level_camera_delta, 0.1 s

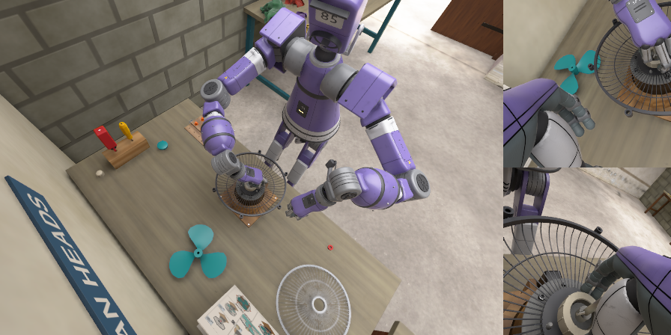R 66 881 438, 0 100 -1, 100 0 7, 56, tips 15 11 125, 24 82 125, 7 82 125, -10 40 66. L 233 755 284, 25 97 6, 95 -26 20, 46, tips 15 -16 124, 24 -77 126, 6 -77 126, -10 -40 66. Base. Camera 1040, 7 86 50, 100 -8 0

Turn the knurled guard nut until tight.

R501500500500455500496t500503500i500497500m500496500r500500500 L500500500500500500501t500500500i500500500m500500500r500500499
